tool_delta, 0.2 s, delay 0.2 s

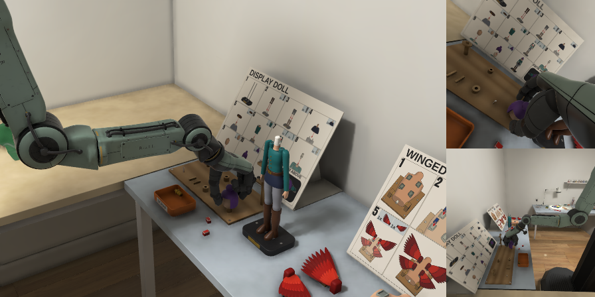R 33 792 1203, 0 100 0, 83 0 56, 50, tips 19 22 149, 31 91 149, 8 91 149, -13 48 79. Camera 1590, 1 47 88, 100 -2 0

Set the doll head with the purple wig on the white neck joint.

R500500500500500500489t500506500i500494500m500494500r500501499
